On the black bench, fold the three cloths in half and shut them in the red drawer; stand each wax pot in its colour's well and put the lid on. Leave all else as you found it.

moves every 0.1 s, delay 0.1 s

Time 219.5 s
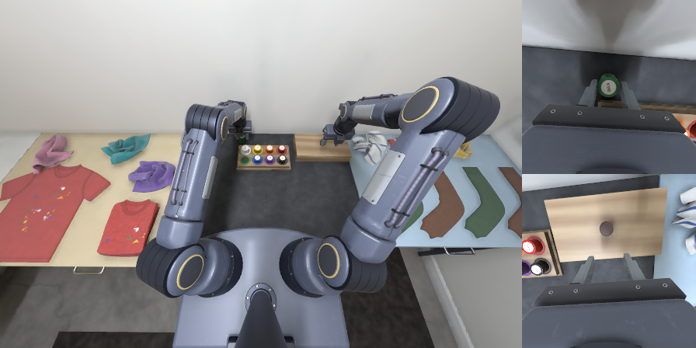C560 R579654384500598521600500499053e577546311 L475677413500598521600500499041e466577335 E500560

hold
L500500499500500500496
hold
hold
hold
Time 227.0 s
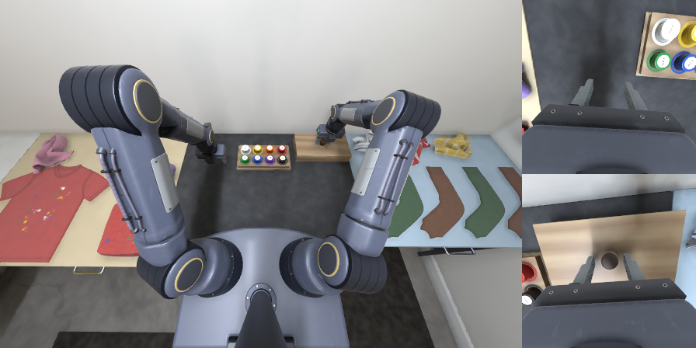C560 R579668398500598521600500499053e576561325 L450660363500598521600500499059e447538306 E500560

L484499493
L492500496
hold
hold
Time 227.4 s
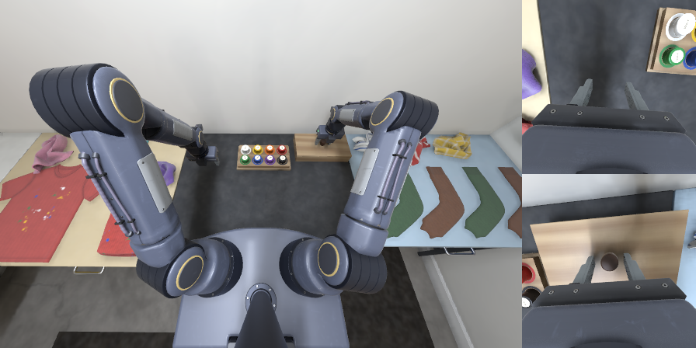C560 R579669398500598521600500499053e576562325 L444659360500598521600500499060e442537304 E500560

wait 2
R499501499500500500460
R499501499500500500460
R500500500500500500460
hold
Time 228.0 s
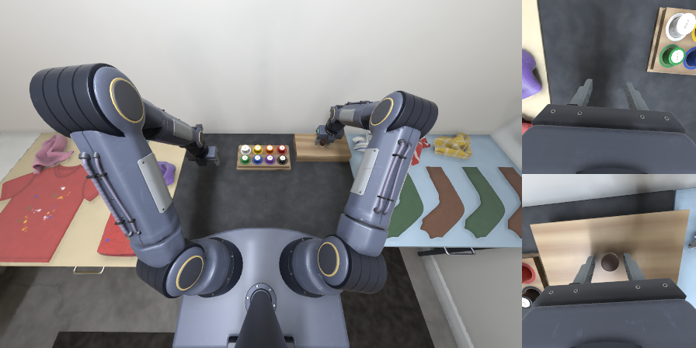C560 R579669398500598521600500499053e576562325 L444659360500598521600500499060e443537304 E500560

hold
R500501499500500500460
R499501499500500500470
hold
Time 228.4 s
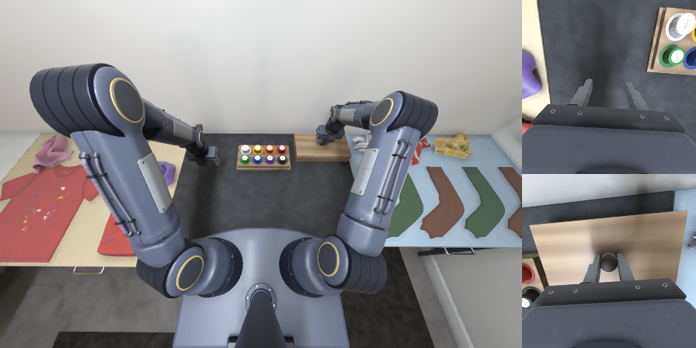C560 R579669398500598521600500499029e576562325 L444659360500598521600500499060e443537304 E500560

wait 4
R499496499
R499491498
R499486499
R499483498
R499480499
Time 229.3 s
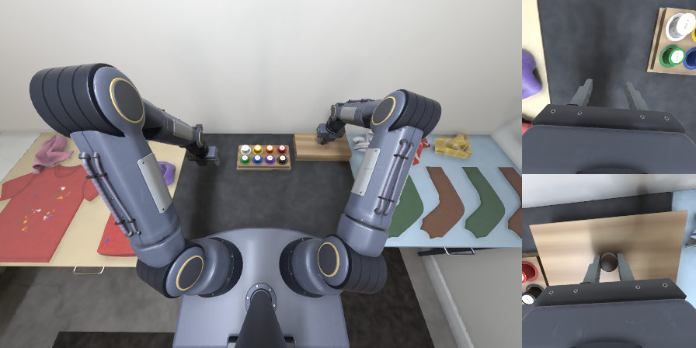C560 R578666398500598520600500499029e576560324 L444659360500598521600500499060e443537304 E500560

R499480499
R499481498
R499482498
R499484498
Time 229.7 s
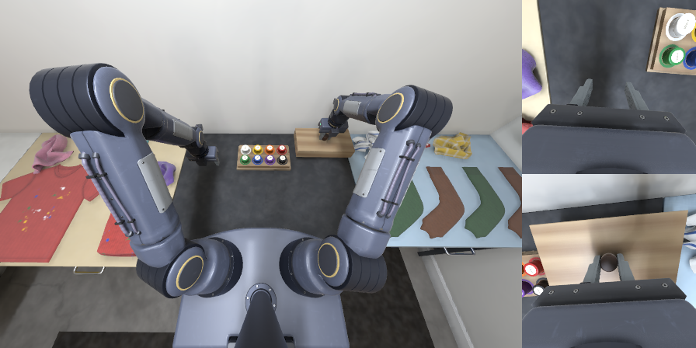C560 R578658397500598520600500499029e575556321 L444659360500598521600500499060e443537304 E500560

R497487498
R489492497
R481495496
R474497495
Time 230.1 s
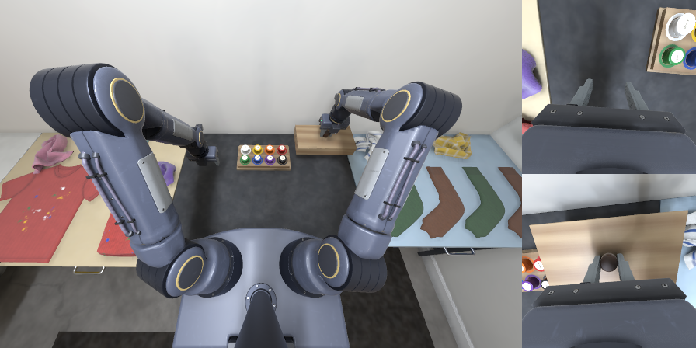C560 R576652397500598520600500499029e574553319 L444659360500598521600500499060e442537304 E500560

R469497494
R465497493
R463497493
R462497493
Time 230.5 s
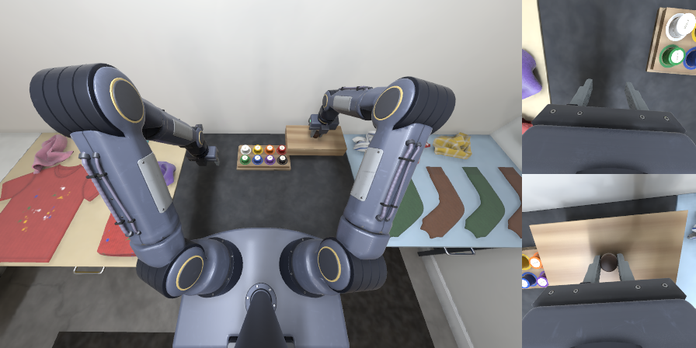C560 R563651395500598520600500499029e568550318 L444659360500598521600500499060e443537304 E500560

R461498492
R463498493
R465498493
R466499493
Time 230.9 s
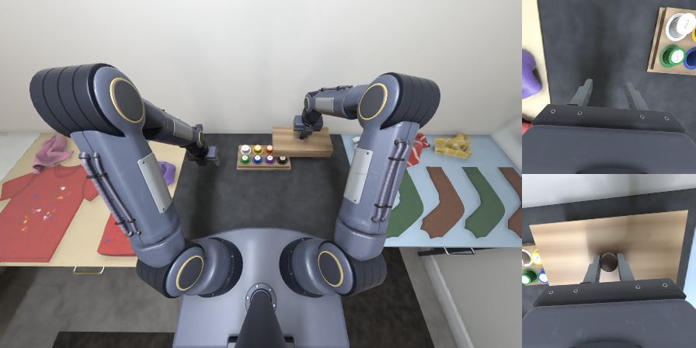C560 R547650392500598521600500499029e559547317 L444659360500598521600500499060e443537304 E500560

R468500493
R468501493
R468501493
R467501493501499500500
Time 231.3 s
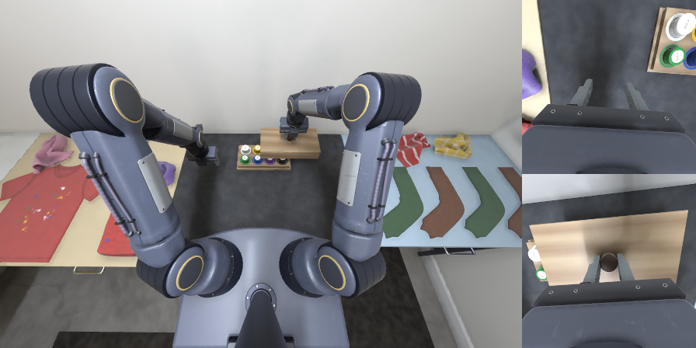C560 R532650389500598520600500499029e551546317 L444659360500598521600500499060e443537304 E500560

R468500494
R469501494
R470502494
R473501494
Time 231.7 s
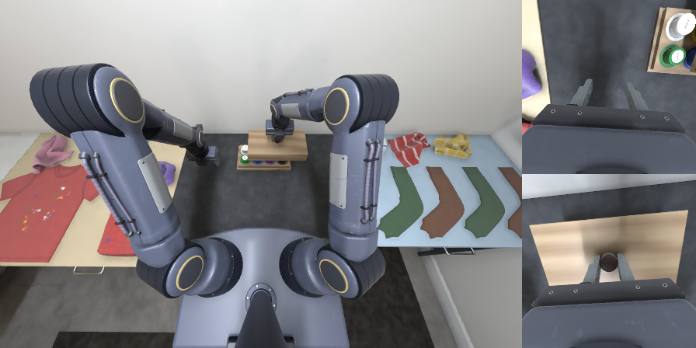C560 R516651387500598521600500500029e540547316 L444659360500598521600500499060e443537304 E500560

R476501494
R480501495
R484503496
R491505497
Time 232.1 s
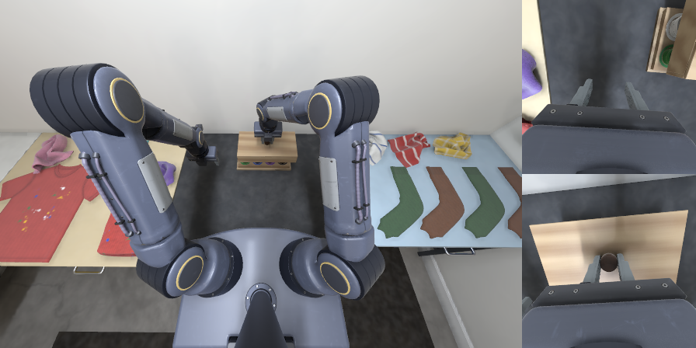C560 R507652385500598521600500500029e535548316 L444659360500598521600500499060e443537304 E500560

R497507498
R500509499
R500510499
R500510499
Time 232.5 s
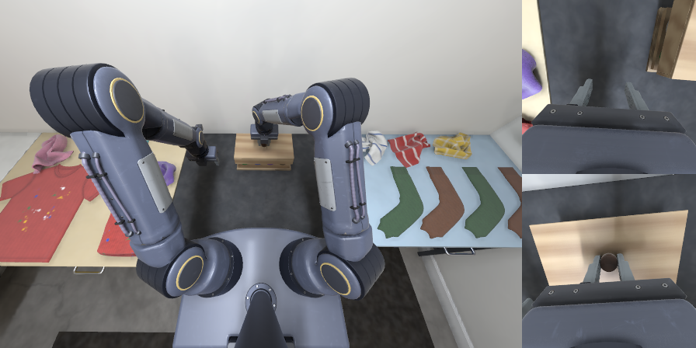C560 R504655384500598521600500500029e533549317 L444659360500598521600500499060e443537304 E500560

R501510499
R501509499
R500507499
hold
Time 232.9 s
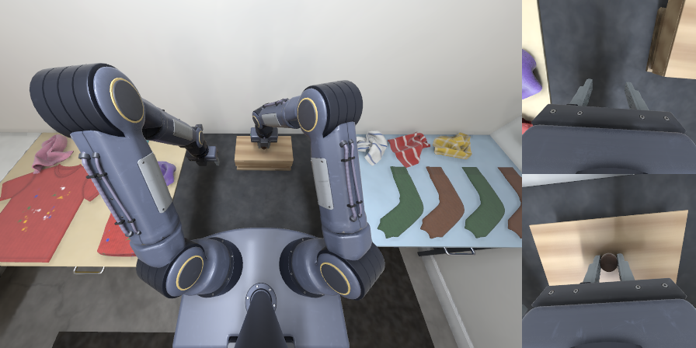C560 R504659384500598521600500500029e532552319 L444659360500598521600500499060e443537304 E500560

R501501499
hold
hold
hold
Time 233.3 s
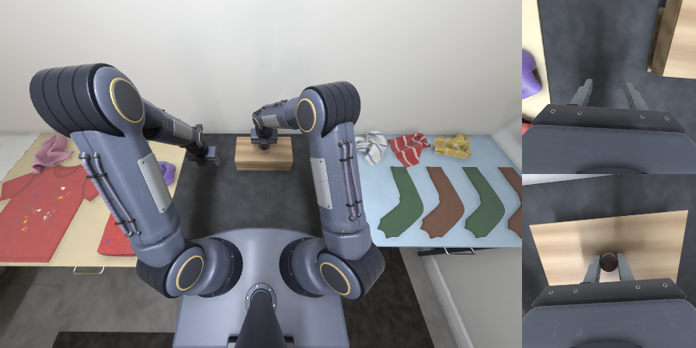C560 R504660384500598521600500500029e532552319 L444659360500598521600500499060e443537304 E500560

hold
hold
R501499499
hold
hold
R501500499
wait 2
R501502499
R501504499
R501505499
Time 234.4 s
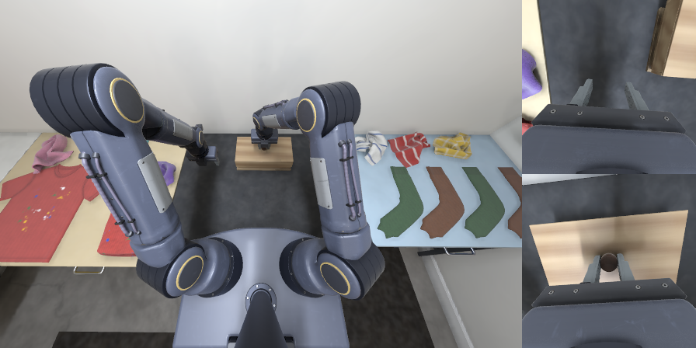C560 R504661384500598521600500500029e532553319 L444659360500598521600500499060e443537304 E500560

R501505499
R501505498
R500504498
R500504499
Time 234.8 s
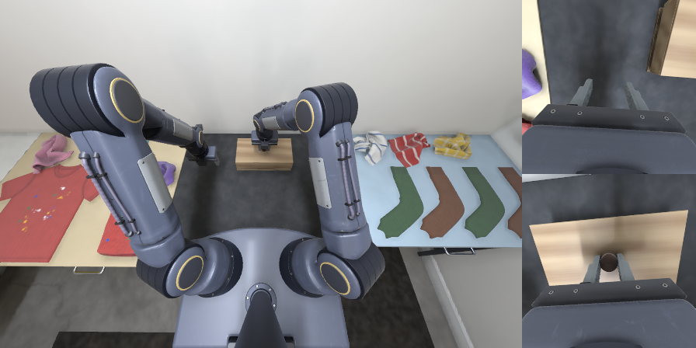C560 R505664384500598521600500500029e531554320 L444659360500598521600500499060e443537304 E500560

R500504500
R501503499
R500503499
R500503499
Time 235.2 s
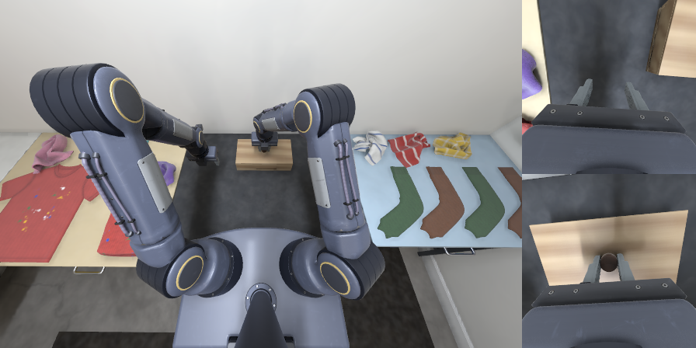C560 R505665384500598521600500500029e531554321 L444659360500598521600500499060e443537304 E500560

R500503499
R501502499
R501502499
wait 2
R501503499
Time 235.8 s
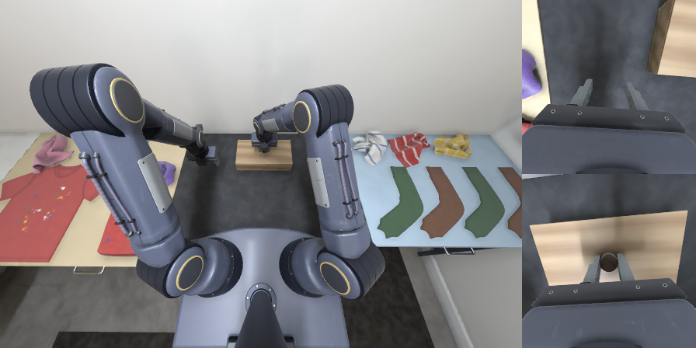C560 R504666385500598521600500500029e531555322 L444659360500598521600500499060e443537304 E500560

R501504499
R501505499
R501507499
R501508499
R501510499
R501511499
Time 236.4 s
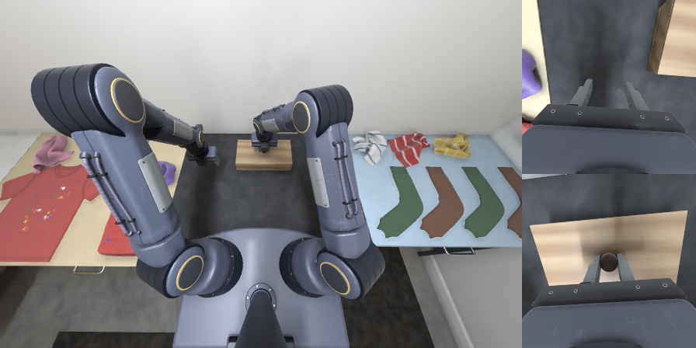C560 R504666385500598522600500500029e530555322 L444659360500598521600500499060e443537305 E500560

R501511498
R501510498
L500500499
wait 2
R501507498
R501505498
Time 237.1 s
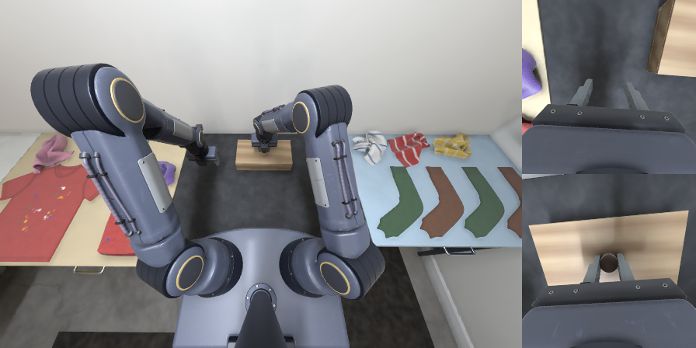C560 R504666385500598522600500500029e530556322 L444659360500598521600500499060e443537305 E500560

R501502498
R501500498499500500531
hold
hold
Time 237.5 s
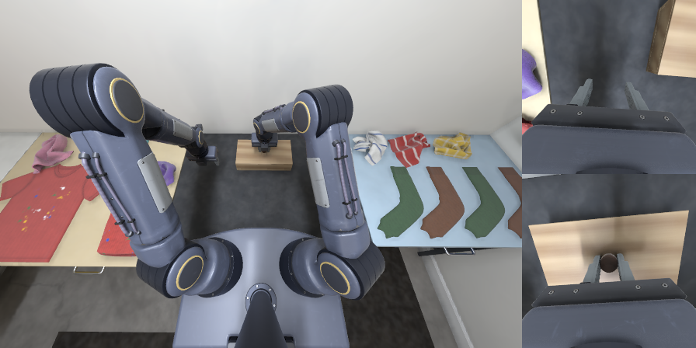C560 R504666384500598521600500500029e531555321 L444659360500598521600500499060e443537304 E500560

hold
hold
hold
hold
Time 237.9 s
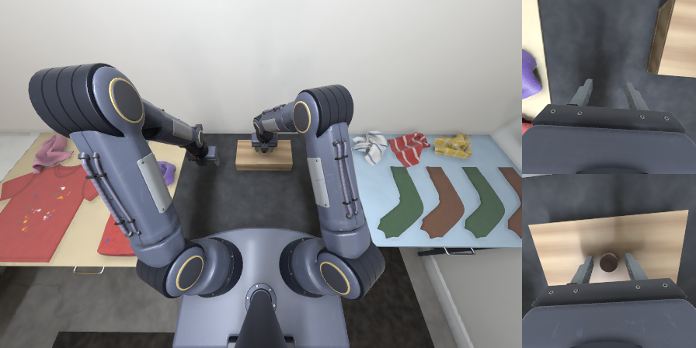C560 R505666384500598521600500500060e531555321 L444659360500598521600500499060e443537304 E500560

hold
R501496499500500500504
R501491498500500500509
R501487497
R501486497500500500513
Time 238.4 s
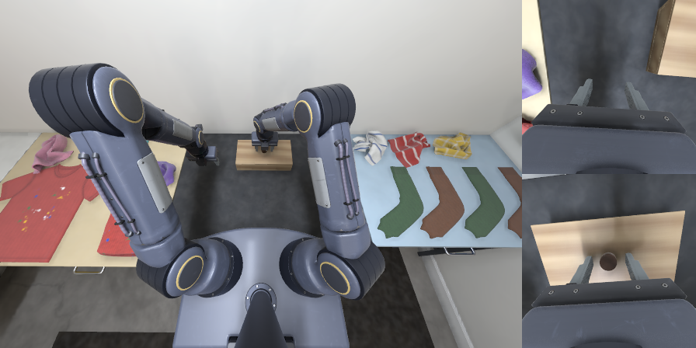C560 R505664384500598521600500500060e531554321 L444659360500598521600500499060e443537304 E500560

R502484497
R502484496500500500517
R502486496
R503488495500500500510 L501500499500500500507
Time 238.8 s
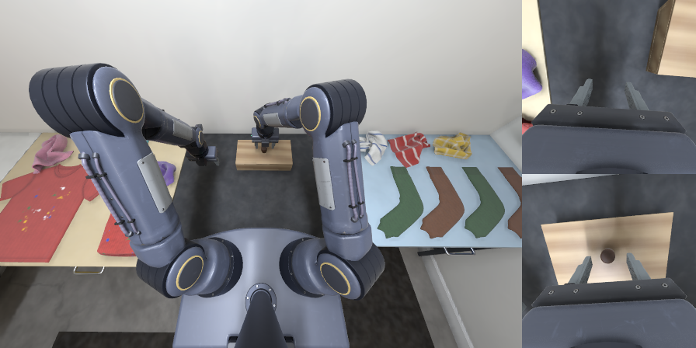C560 R505657383500598521600500500071e533550317 L444659360500598521600500499060e443537304 E500560

R509491493 L501499499
R515494489500500500504 L500497498500500500513e504498497
R522496486 L500496497e504497496
R526496484500500500504 L501495496500500500519e501496494
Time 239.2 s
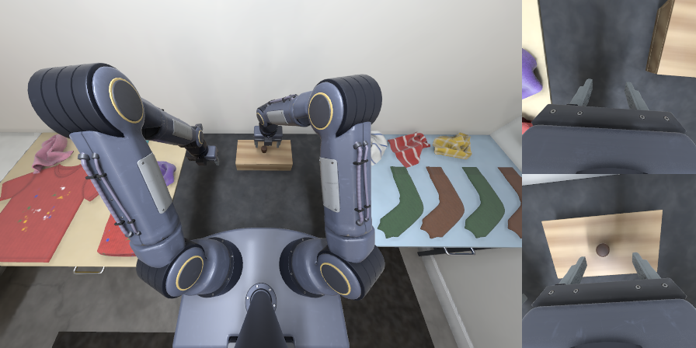C560 R509653380500598521600500500085e536546314 L444658360500598521600500499060e444536303 E500560

R529496482 L501494496e499496493
R532496480500501500504 L500493495500500500508
R534496479 L500493495
R535496479500500500504 L501493495500500500506
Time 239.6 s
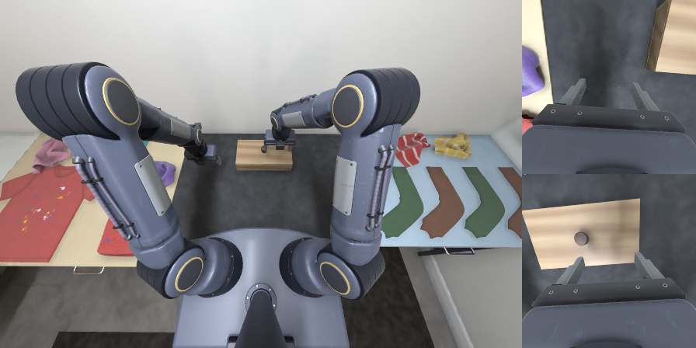C560 R521651373500598521600500499093e544540309 L444655358500598521600500499085e443534300 E500560

R536497479 L501492496
R535498479500500500504 L500492496500500500507
R534498480 L500493496
R531497481500500500505 L500494496500500500506
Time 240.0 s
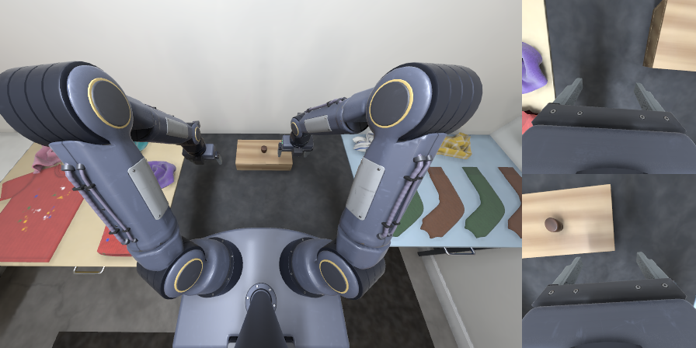C560 R536649364500598521600500499101e555535302 L444652357501598521600500499098e443532297 E500560

R529498482 L500494496
R526499484500501499504 L500495496500500500506
R522499487 L500496497
R517499490500500500500 L500497497
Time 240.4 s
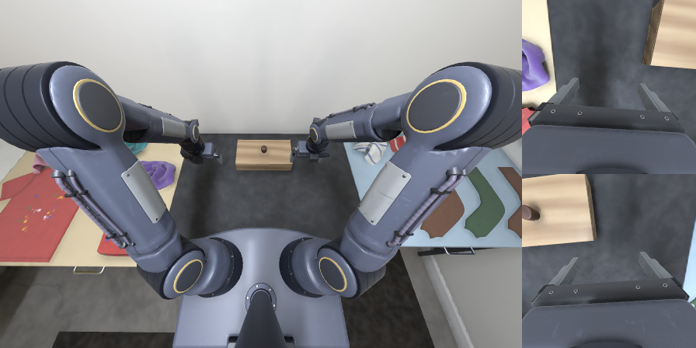C560 R549648357500598521600500499110e563532295 L444649356501598521600500499110e442531294 E500560

R509499494 L500498498
R503500497
hold
hold
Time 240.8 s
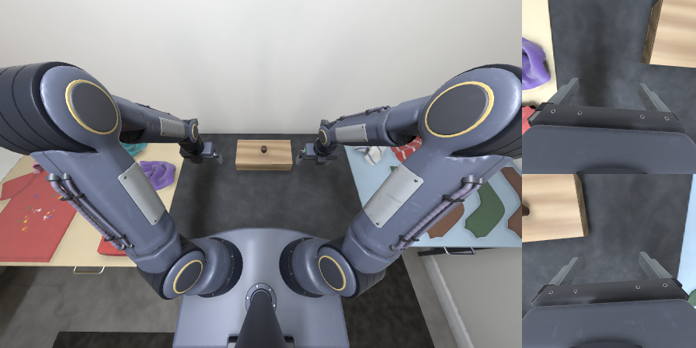C560 R554647354500598521600500499110e566531292 L444647355501598521600500499110e442530293 E500560

hold
hold
hold
hold
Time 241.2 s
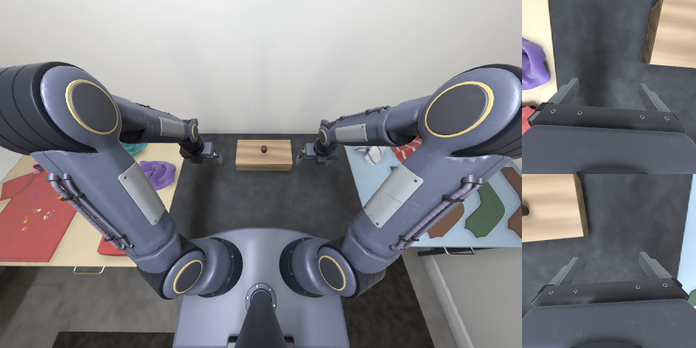C560 R554647354500598521600500499110e566531292 L444647355501598521600500499110e442530293 E500560

hold
hold
hold
hold
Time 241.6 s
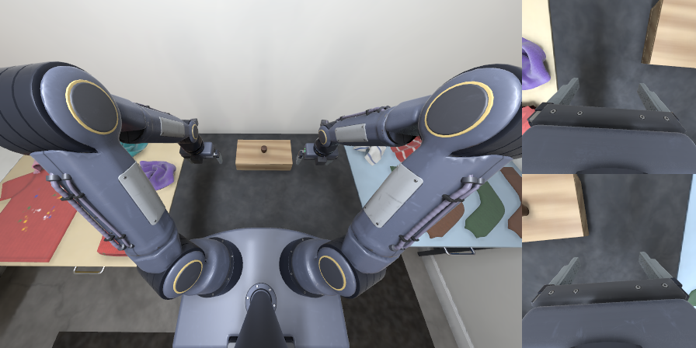C560 R554647354500598521600500499110e566531292 L444647355501598521600500499110e442530293 E500560

done
